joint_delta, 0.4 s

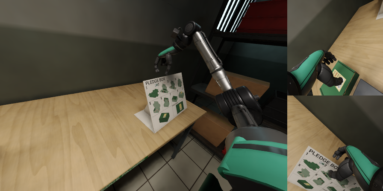R joints 98 71 -44 79 82 -98 -3, 533 -473 309, -9 1 -100, 99 14 -9, 46, tips 15 16 124, 24 78 125, 6 77 125, -10 40 66, -21 39 60. L joints 108 87 -72 120 98 -65 5, 489 282 246, 11 -6 -99, -86 50 -13, 62, tips 15 -8 124, 21 -85 126, 4 -86 125, -13 -86 122, -27 -86 110. Torso joints 167. Base. Head -37 20. Camera 176 -56 452, 65 -57 -50, -59 -80 14

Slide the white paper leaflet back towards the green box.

R578422482282407458353501t500500500i500500500m500500500r500501499l500500500 L500500500500500500500501t501501500m500500500r500500500l499497498 B500500500
